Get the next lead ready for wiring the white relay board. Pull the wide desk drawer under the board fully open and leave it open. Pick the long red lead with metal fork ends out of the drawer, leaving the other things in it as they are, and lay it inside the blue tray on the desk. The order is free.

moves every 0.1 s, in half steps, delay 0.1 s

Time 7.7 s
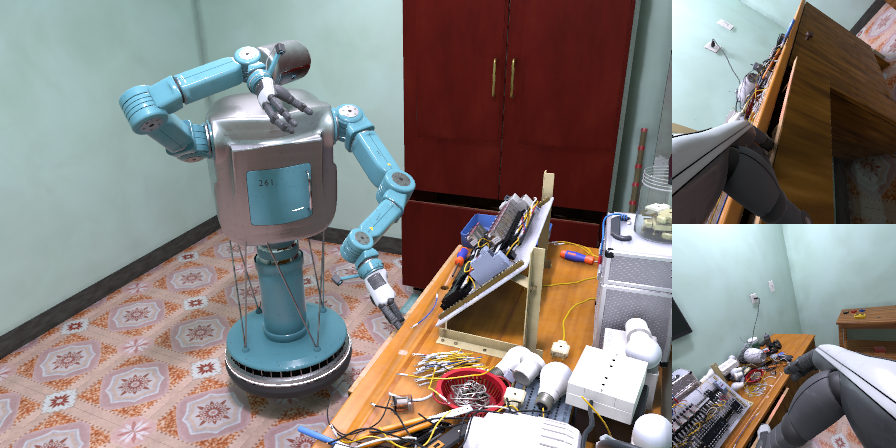C523 R476573591578559479471505404096t515488623i521606624m504606625e382565600 L525691547539591486481523595075t515512623i512388621m506457575e536640641

L428502535509502513500i505508504e496504502
L418502542508502512500i505510505e492510502
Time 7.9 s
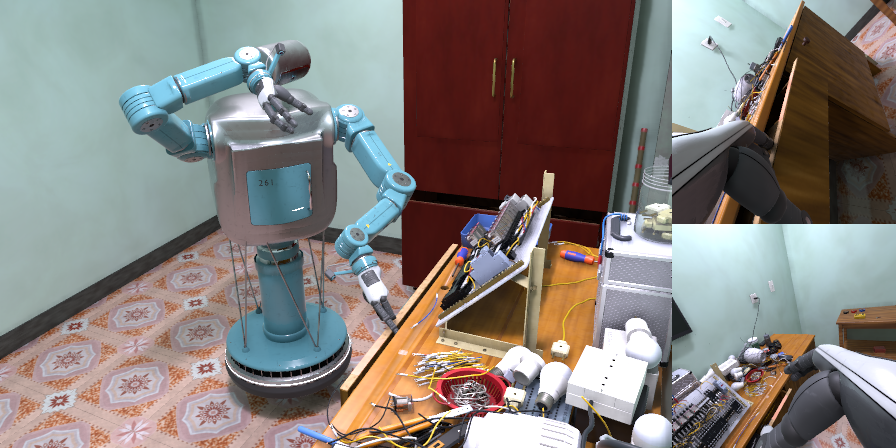C523 R476573591578559479471505404096t515488623i521606624m504606625e382565600 L519691550535593488480520596075t515512623i512389621m506457575e536640642

L412506548509504509500i506510504
L408508549i505510504
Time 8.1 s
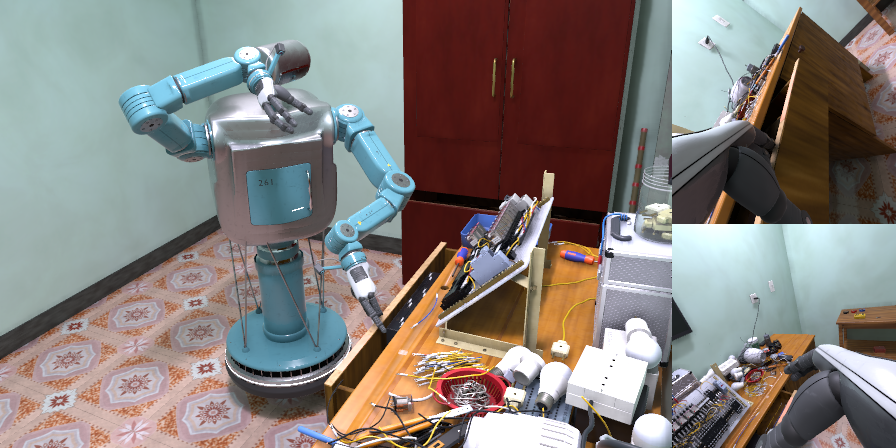C523 R476573591578559479471505404096t515488623i521606624m504606625e382565600 L510690555532594489479518596074t515512623i513390622m506457575e535642642

L406508549i505510504
L405508551i505510504
